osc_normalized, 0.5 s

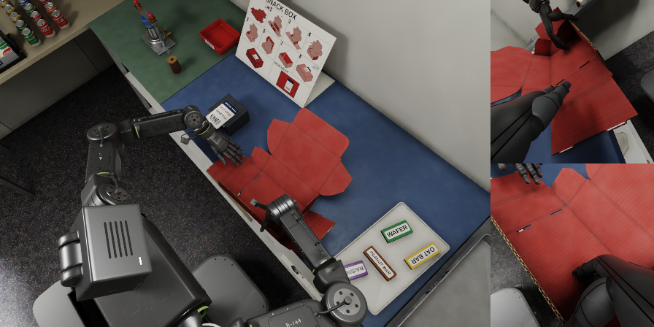R 395 -8 892, -54 4 -84, 79 35 -50, 81, tips 13 -7 103, 17 88 105, 3 89 106, -11 89 102, -24 88 86. L 442 307 870, -2 1 -100, -29 96 2, 25, tips 47 -87 62, 23 -120 81, 4 -129 86, -15 -121 82, -34 -105 70. Base. Camera 234 -277 1979, 20 40 -90, 75 -65 -12

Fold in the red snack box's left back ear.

[0.002, 0.001, -0.001, 0.000, 0.000, 0.000, -0.99, 0.000, 0.000, 0.000, 0.000, 0.000, 0.000, 0.007, 0.004, -0.004, 0.002, 0.006, 0.001, 0.000, 0.000, 0.000, 0.472, -0.007, -0.017, 0.173, 0.064, 0.251, 0.39, 0.000, 0.000, 0.000, 0.000, 0.000, 0.000, 0.000, 0.000, 0.000, 0.000, 0.000, 0.000, 0.000, 0.000, 0.000, 0.000, 0.000, 0.000]
